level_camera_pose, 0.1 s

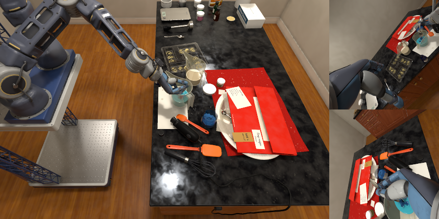R 84 566 493, 96 15 24, 5 73 -68, 0, tips 13 33 104, 20 42 106, 6 44 104, -8 37 47. L -170 375 851, 0 100 0, -100 0 -1, 81, tips 13 10 103, 18 -89 104, 3 -89 105, -11 -90 102. Camera 760, 0 84 55, 100 0 0
R521641373596515524505573432000t500500500i500500500m500500500r500500500 L457594463500600500400500499081t500500500i500500500m500500500r500500500

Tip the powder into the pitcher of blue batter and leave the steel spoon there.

R521640376596516522507565424001t503512496i499499499m499493496
